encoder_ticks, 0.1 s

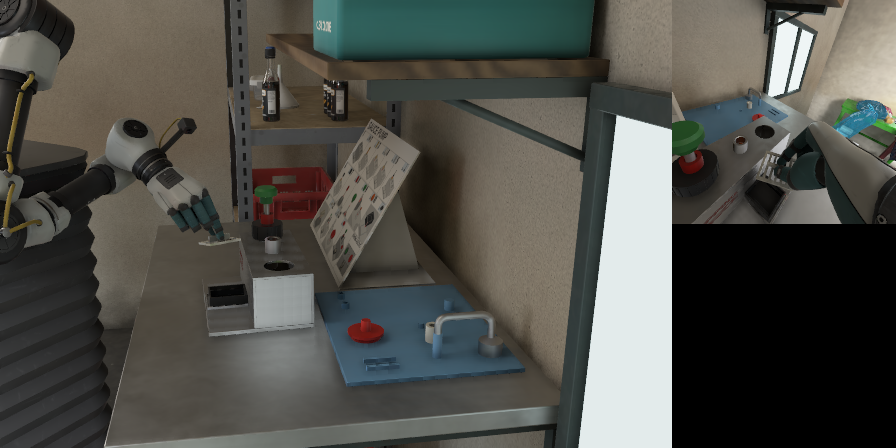R joints -35 9 139 -47 -104 117, 171 -403 142, 33 -34 -88, -44 -88 18, 0, tips 15 41 125, 16 55 126, 6 45 63, -10 43 56, -22 42 51. Torso joints 394. Base. Camera -728 -1208 517, 81 51 -29, 53 -85 0
1655,2154,3625,1511,869,3382,0,15,41,125,16,55,126,6,45,63,-10,43,56,-22,42,51,394,0,0,2048

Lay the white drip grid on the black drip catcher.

1684,2158,3604,1556,806,3474,0,16,51,122,18,44,122,6,45,63,-10,44,56,-21,41,52,394,0,0,2048
